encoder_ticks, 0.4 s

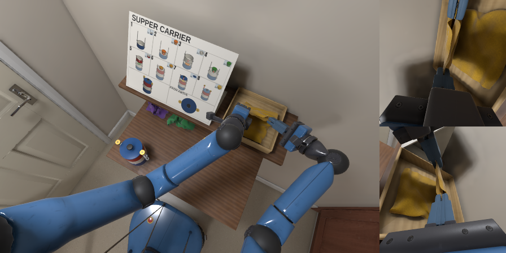R joints 17 35 74 66 -87 57, 704 -198 413, 44 81 -38, 66 -1 75, 2. L joints -34 32 87 -28 -69 -60, 698 -79 417, 83 -3 -55, -55 0 -83, 2. Torso joints 841. Base. Camera 293 -52 1037, 36 17 -92, 47 -88 2
2245,2445,2890,2794,1054,2700,2,1665,2412,3041,1733,1259,1370,2,841,0,0,2048

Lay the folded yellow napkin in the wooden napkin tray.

2251,2420,2941,2780,1021,2743,2,1657,2390,3080,1747,1225,1365,3,841,0,0,2048
